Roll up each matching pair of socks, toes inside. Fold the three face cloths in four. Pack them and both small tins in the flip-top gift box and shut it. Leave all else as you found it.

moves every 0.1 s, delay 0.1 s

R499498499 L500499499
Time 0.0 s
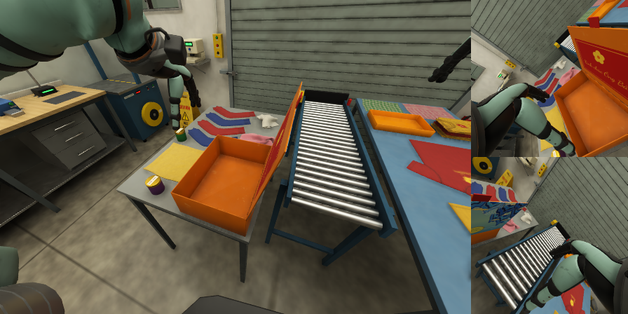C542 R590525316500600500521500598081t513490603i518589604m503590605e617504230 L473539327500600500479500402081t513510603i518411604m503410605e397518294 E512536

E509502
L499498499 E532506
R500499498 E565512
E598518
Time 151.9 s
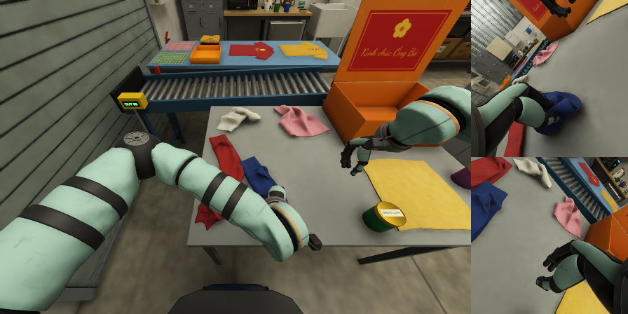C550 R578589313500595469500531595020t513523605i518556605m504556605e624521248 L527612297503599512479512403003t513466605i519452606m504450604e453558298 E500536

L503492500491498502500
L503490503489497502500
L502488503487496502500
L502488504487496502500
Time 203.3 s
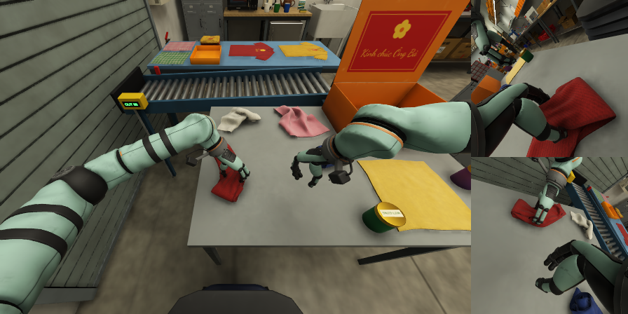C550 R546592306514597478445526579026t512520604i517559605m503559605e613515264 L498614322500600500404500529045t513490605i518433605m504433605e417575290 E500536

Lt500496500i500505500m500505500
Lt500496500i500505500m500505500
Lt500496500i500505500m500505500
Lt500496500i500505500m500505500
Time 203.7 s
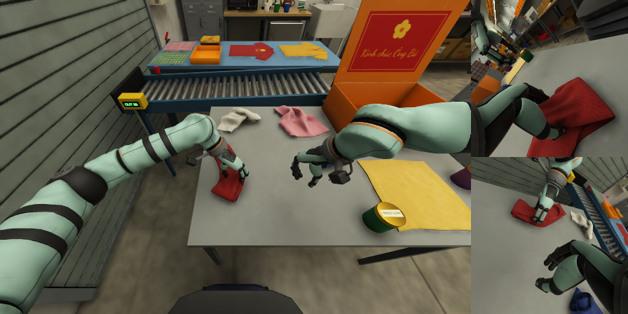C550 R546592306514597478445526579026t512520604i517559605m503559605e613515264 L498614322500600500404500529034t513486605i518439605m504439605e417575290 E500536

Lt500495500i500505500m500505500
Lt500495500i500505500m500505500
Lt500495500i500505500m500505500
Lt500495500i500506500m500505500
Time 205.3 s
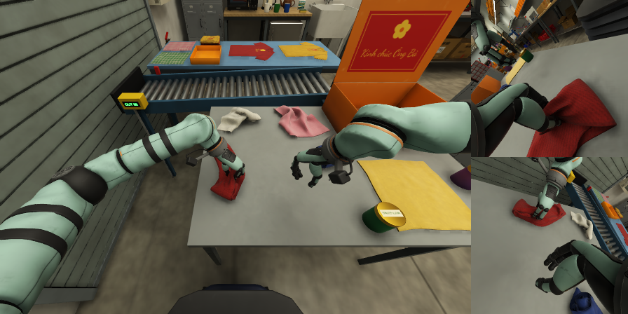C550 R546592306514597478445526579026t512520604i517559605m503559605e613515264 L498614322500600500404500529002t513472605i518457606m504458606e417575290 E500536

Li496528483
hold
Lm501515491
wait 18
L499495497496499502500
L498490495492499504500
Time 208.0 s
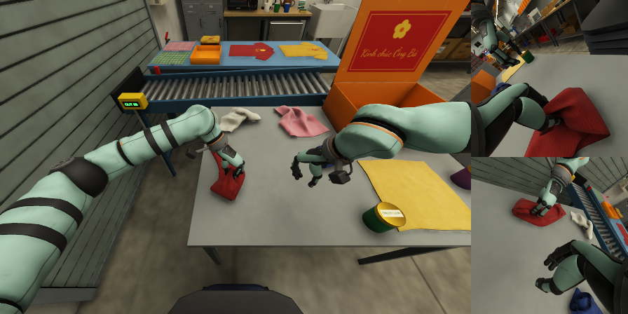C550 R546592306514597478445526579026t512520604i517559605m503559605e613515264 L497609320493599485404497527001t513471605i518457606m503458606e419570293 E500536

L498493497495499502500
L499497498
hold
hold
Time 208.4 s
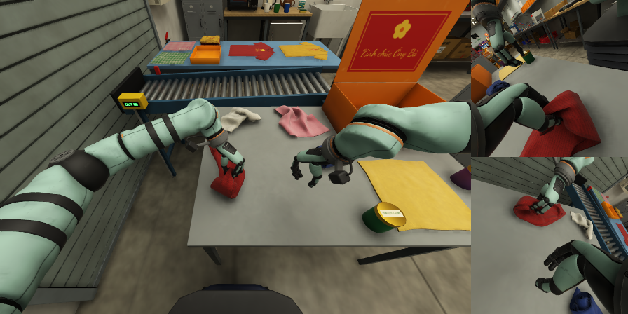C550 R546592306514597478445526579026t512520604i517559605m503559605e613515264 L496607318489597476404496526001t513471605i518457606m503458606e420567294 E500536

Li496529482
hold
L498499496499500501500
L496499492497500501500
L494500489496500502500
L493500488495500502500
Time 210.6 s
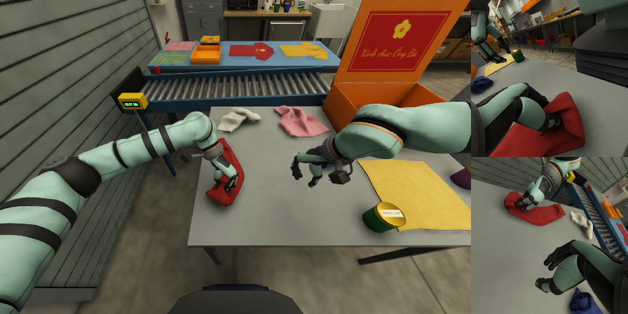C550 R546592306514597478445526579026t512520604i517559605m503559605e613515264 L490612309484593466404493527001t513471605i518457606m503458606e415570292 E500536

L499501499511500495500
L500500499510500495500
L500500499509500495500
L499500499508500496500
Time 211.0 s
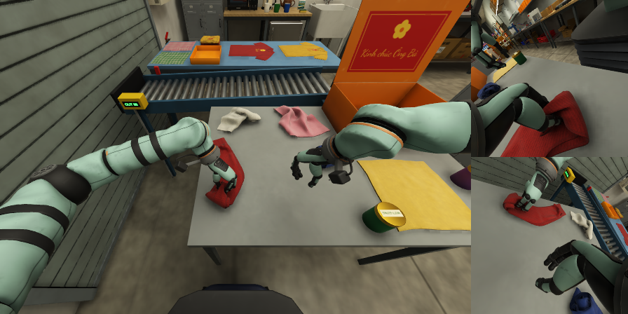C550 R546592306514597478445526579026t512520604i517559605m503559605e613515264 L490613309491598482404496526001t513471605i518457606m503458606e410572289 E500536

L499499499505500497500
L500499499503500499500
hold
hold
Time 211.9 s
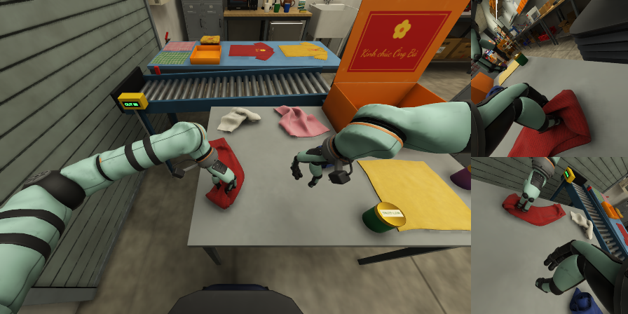C550 R546592306514597478445526579026t512520604i517559605m503559605e613515264 L491613309495599491404498526003t513470605i518455606m503454605e408574287 E500536

Lt500521500i499479498m501484499
Lt500509499i500491498m500494499
Lt500502500i500498500m500498500
Lt500499500
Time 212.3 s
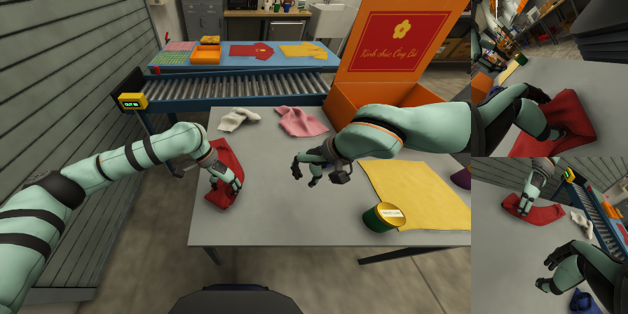C550 R546592306514597478445526579026t512520604i517559605m503559605e613515264 L491613309495599491404498526047t513491605i517431605m504431605e407574287 E500536

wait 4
L500498500
hold
hold
L500498499
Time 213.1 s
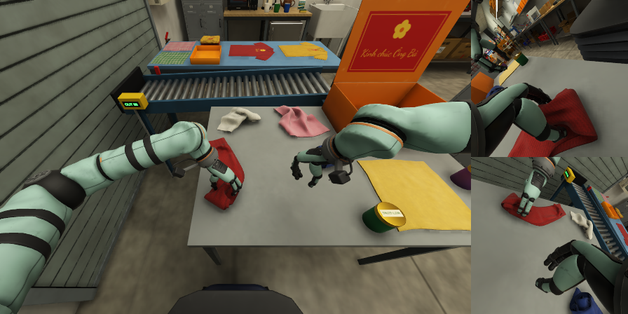C550 R546592306514597478445526579026t512520604i517559605m503559605e613515264 L491613310495599491404498526046t513490604i517431605m503431605e408574287 E500536

L500497500
hold
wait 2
L500498500
hold
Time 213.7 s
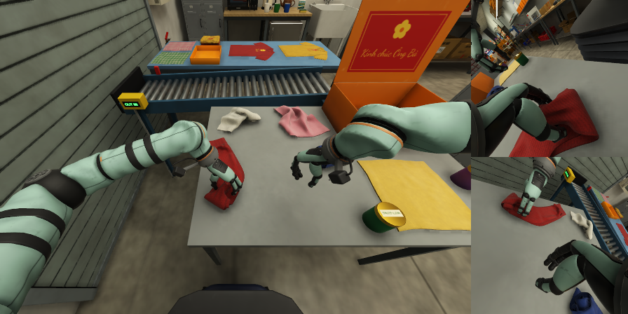C550 R546592306514597478445526579026t512520604i517559605m503559605e613515264 L491613310495599491403498526046t513490604i517431605m503431605e408574287 E500536

hold
hold
hold
L501491502499498500500t500495500i500505500m500505500
L503483505499496500500
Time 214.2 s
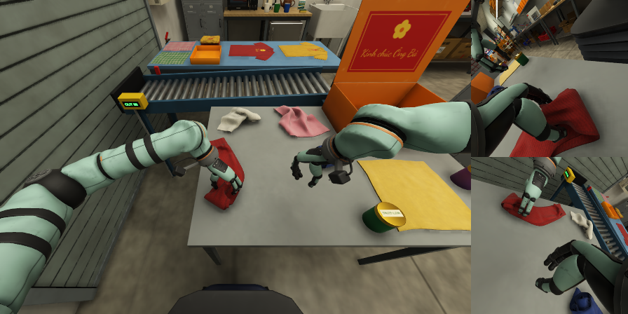C550 R546592306514597478445526579026t512520604i517559605m503559605e613515264 L491613310495599491403498526046t513490604i517431605m503431605e408574287 E500536

L504479508499495501500t500495500i500505500m500505500
L504478508499494502500t500496500m500502500
L503479507499493502500t501486498i500509499m500505499
L502483504499493501500t500498500i500502500m500501500
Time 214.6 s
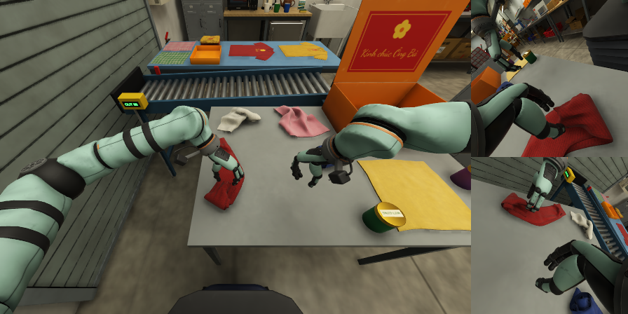C550 R546592306514597478445526579026t512520604i517559605m503559605e613515264 L493605313495599488402497519035t513485605i517437605m503436605e410568290 E500536

L501488501500492501500t499503500i500499500
L499492500501490502500i500496500
L499493499501489502500
L499493498501488502500t500501500
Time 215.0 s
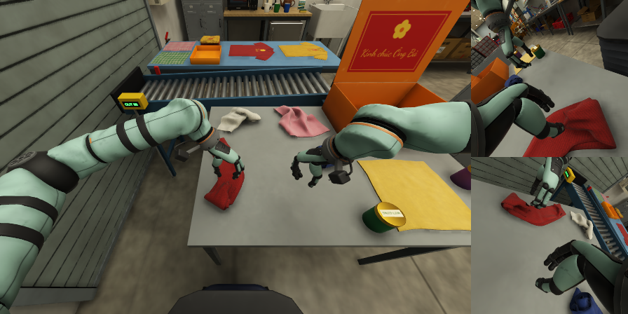C550 R546592306514597478445526579026t512520604i517559605m503559605e613515264 L493600315493599487400494504033t512483604i517438605m503438605e409564291 E500536

L499494497501486502500
L499495497501485502500
L499495497501484502500
L499495497501483503500
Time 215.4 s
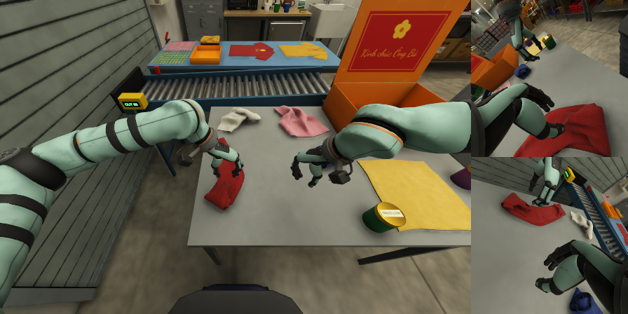C550 R546592306514597478445526579026t512520604i517559605m503559605e613515264 L493598314493599487402491482034t512484604i517437605m503438605e406560290 E500536

L499495497501482503500
L499496497501482503500
L499495497501482503500
L498496497502482503500
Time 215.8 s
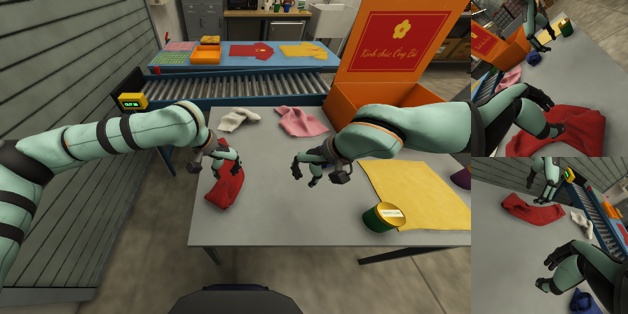C550 R546592306514597478445526579026t512520604i517559605m503559605e613515264 L492596313492599486411487456034t512484604i517437605m503438605e404555290 E500536

L499496497502483503500
L499496497501484503500
L499497497501485503500
L499497497501486502500
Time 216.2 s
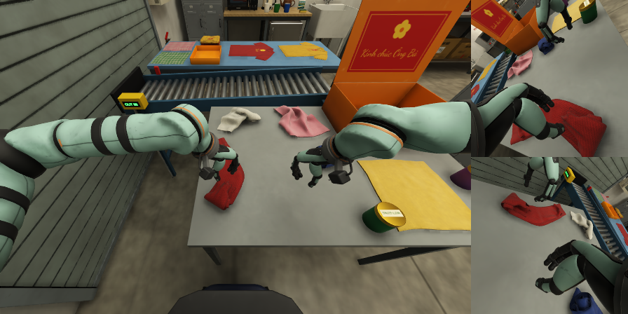C550 R546592306514597478445526579026t512520604i517559605m503559605e613515264 L492595312491599486426484435034t512484604i517437605m503438605e405550290 E500536

L499497497501488502500
L499497497501489502500
L499497498501491502500
L499498498500494501500
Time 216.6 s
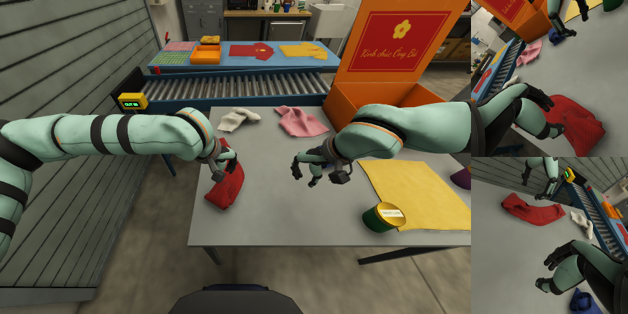C550 R546592306514597478445526579026t512520604i517559605m503559605e613515264 L492595312490599486440483422034t512484604i517437605m503438605e407546292 E500536

L500498498500497500500
hold
hold
L493505492503499498500e491510496
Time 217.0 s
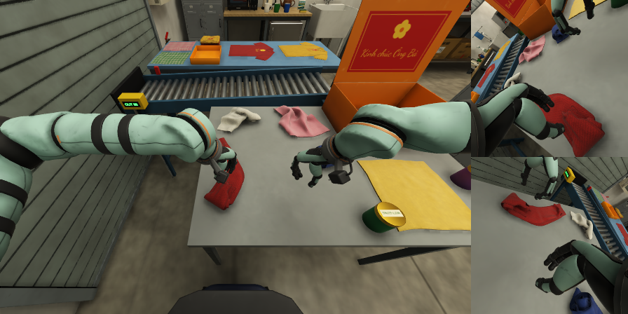C550 R546592306514597478445526579026t512520604i517559605m503559605e613515264 L492594311491599486443483419034t512484604i517437605m503438605e408545292 E500536

L488511485507498496500e482517491
L484515480510497494500
L483517478510497493500
L486518481509498494500
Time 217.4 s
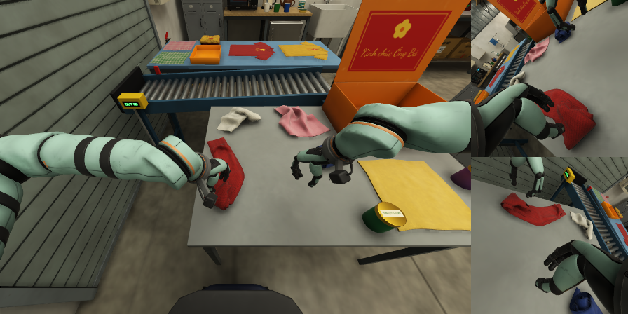C550 R546592306514597478445526579026t512520604i517559605m503559605e613514264 L487600305498600497445496416034t512484604i517437605m503438605e401550288 E500536

L491516486508499495500
L496514492505499496500
L498513497503499498500
L500512499503500499500
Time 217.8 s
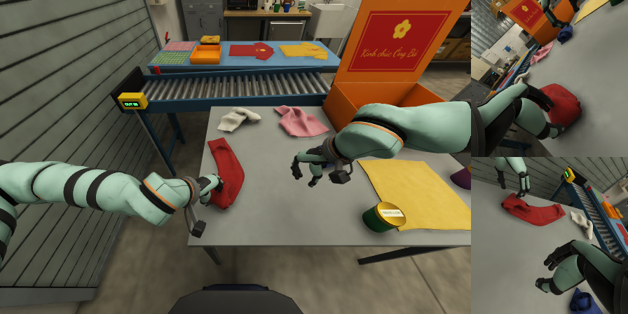C550 R546592306514597478445526579026t512520604i517559605m503559605e613515264 L484606301505600506447508415034t512484604i517437605m503438605e394560283 E500536

L500511499503500499500
L500510498502500499500
L500509499502500499500
L500507499
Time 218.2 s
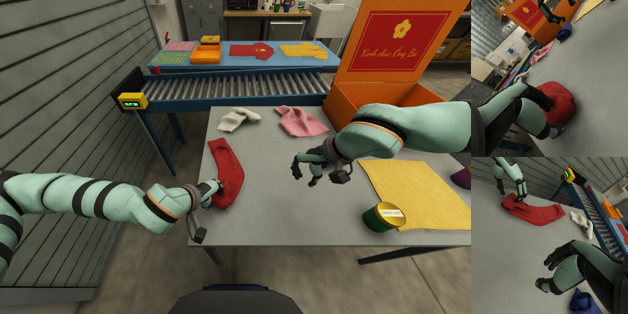C550 R546592306514597478445526579026t512520604i517559605m503559605e613515264 L484612301506599511447512416034t512484604i517437605m503438605e394566281 E500536

L500505499501500499500
hold
hold
hold
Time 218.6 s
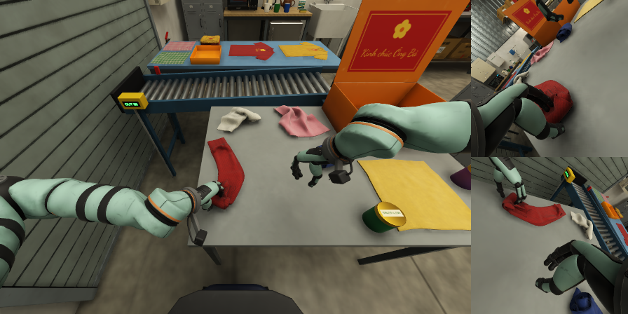C550 R546592306514597478445526579026t512520604i517559605m503559605e613515264 L484615301508599512448514416034t512484604i517437605m503438605e393568279 E500536

hold
Lt500495500i500504500m500505500
hold
Lt500495500i500504500m500505500
Lt500496500i500504500m500505500
Lt500496500i500504500m500505500
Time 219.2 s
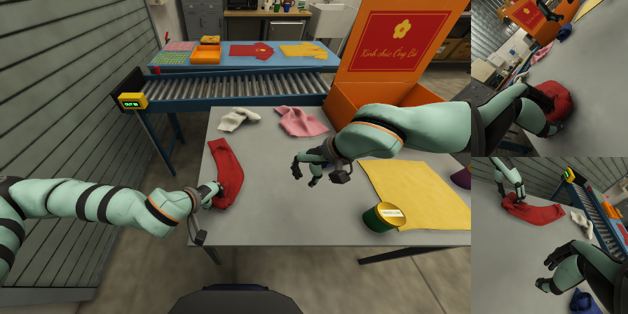C550 R546592306514597478445526579026t512520604i517559605m503559605e613515264 L484615301508599512448514416025t513479604i517441605m503442605e393568279 E500536

L500500499t500496500i500504500m500505500
Lt500496500i500504500m500506500
Lt500496500i500505500m500506500
Lt500496500i500505500m500506499
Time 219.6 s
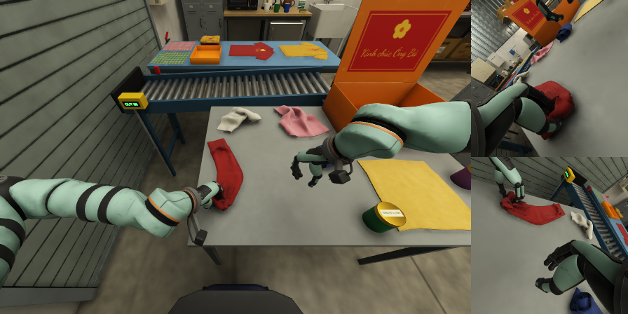C550 R546592306514597478445526579026t512520604i517559605m503559605e613515264 L484615301508599512448514416016t513475604i517445605m503447606e393569279 E500536

Lt500496500i500505500m500506499
Lt500495500i500505500m500506499
Lt500495500i500506500m500506500
Lt500494500i500506500m500506500
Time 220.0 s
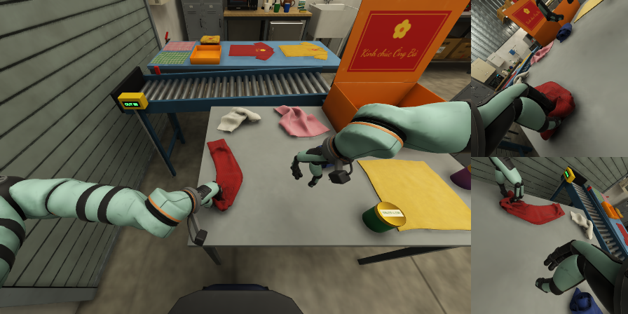C550 R546592306514597478445526579026t512520604i517559605m503559605e613515264 L484615301508599512448514416007t513472605i517451606m503453606e393569279 E500536

Lt500493499i500507499m500507499
Lt500491499i500508498m501502499
Lt500496499i500508498
L499500499t501488496m501506497
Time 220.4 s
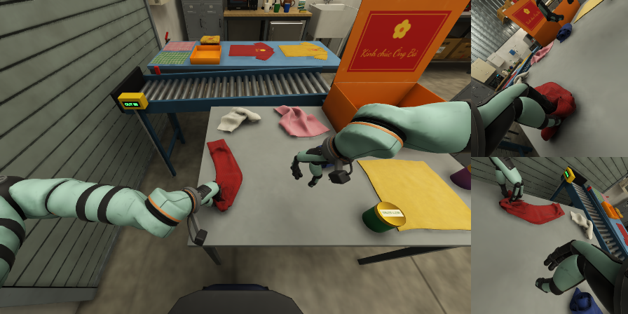C550 R546592306514597478445526579026t512520604i517559605m503559605e613515264 L484614301508599512448514416004t513471606i518455606m503455607e393569280 E500536

Lt502472488i498517492m501512495
Lt505460477i497525485m501516491
L500499499t506457473i496528483m501517490
hold
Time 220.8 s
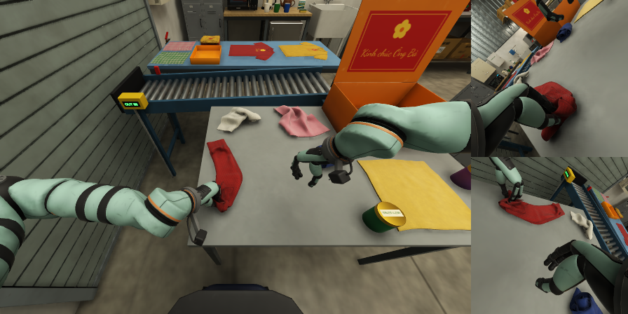C550 R546592306514597478445526579026t512520604i517559605m503559605e613515264 L484614301508599512448514416000t513470606i518456606m504458606e393568279 E500536

L500500499m501515491
hold
hold
Lm501513492
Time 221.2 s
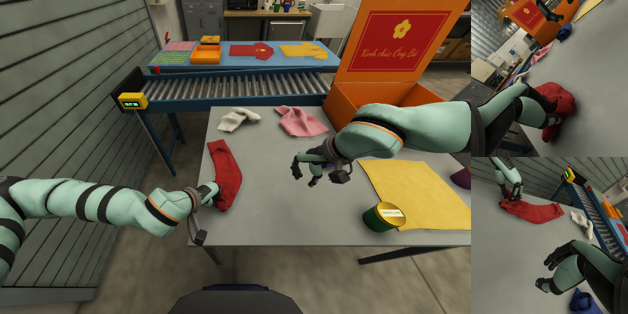C550 R546592306514597478445526579026t512520604i517559605m503559605e613515264 L484615301508599512448514416000t515470606i518457606m504460605e393568279 E500536

hold
L500500500
hold
L500499499
L500499499
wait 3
L500500500
hold
hold
L501495501497500502500
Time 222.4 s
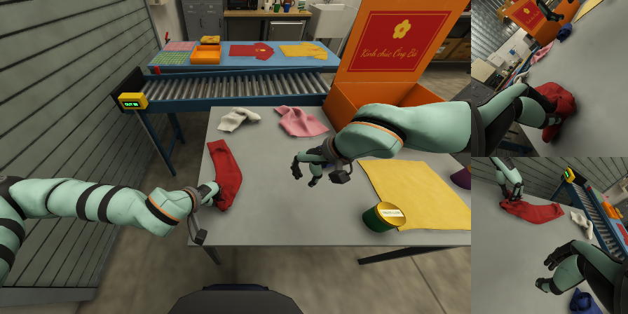C550 R546592306514597478445526579026t512520604i517559605m503559605e613515264 L484615302508599512448514416000t515470606i518457606m504460605e393568280 E500536

L502491503494500504500
L503488504491499505500
L504486504490499506500
L504485505489499507500
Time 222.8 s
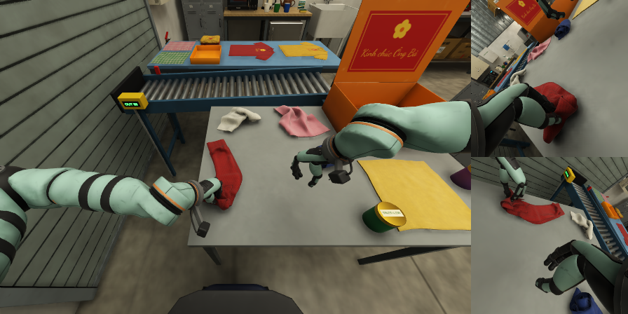C550 R546592306514597478445526579026t512520604i517559605m503559605e613515264 L484612302503600503448504415000t515470606i518457606m504460605e396563283 E500536

L504484506488499508500
L505485506488499507500
L505487506489499507500
L505490507489499507500
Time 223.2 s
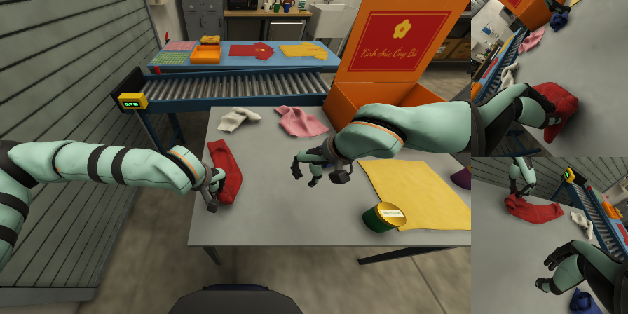C550 R546592306514597478445526579026t512520604i517559605m503559605e613515264 L486606305492599486450484415000t515470606i518457606m504461605e403554289 E500536

L506491509488498506500
L507492511488497506500
L507493512488497507500
L507494512489497507500
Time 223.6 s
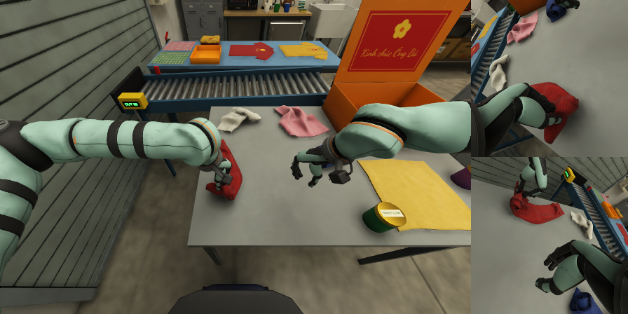C550 R546592306514597478445526579026t512520604i517559605m503559605e613514264 L488602308483593468455464419000t515470606i518457606m504461605e411547293 E500536

L507494511490497506500
L506495509491498505500
L504496507493498503500
hold
